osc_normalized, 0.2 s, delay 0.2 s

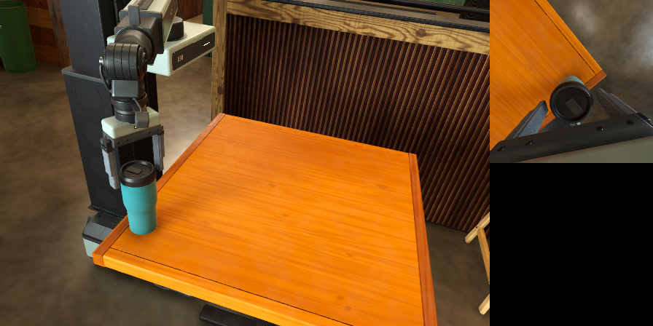R 310 -546 915, 0 -1 -100, -42 -91 1, 102. Camera 752 -1102 1415, -26 79 -56, 93 36 7

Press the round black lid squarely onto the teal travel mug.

[0.000, 0.000, 0.077, 0.000, 0.000, 0.000, -0.85]
